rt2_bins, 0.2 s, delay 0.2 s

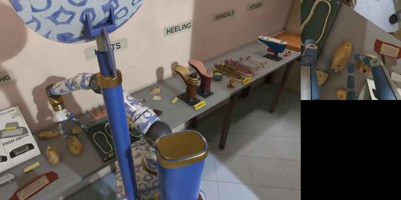R 392 422 123, -37 -6 -93, -27 96 5, 71, tips 0 -96 140, 15 9 147, -15 8 147. Base. Camera -496 160 922, 78 -19 -59, -27 -96 -5

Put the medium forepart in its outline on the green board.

0 128 128 128 128 128 128 127 128 128 128 128 128 128 128 128 128 122 144 128
